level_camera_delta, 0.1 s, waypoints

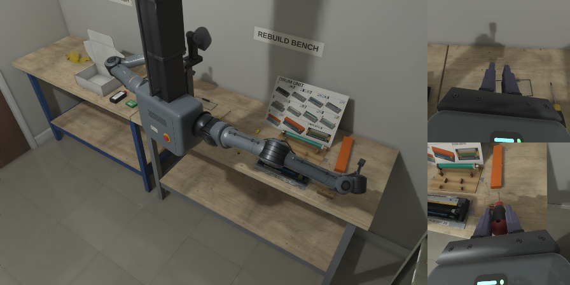R 596 1164 1029, 22 65 73, 96 0 -29, 31. L -160 1124 1913, 52 64 56, 72 1 -69, 18. Base. Camera 1316, -1 67 74, 100 2 0

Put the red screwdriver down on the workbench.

R504498501500500500491 L503499500500500500500 B525480500
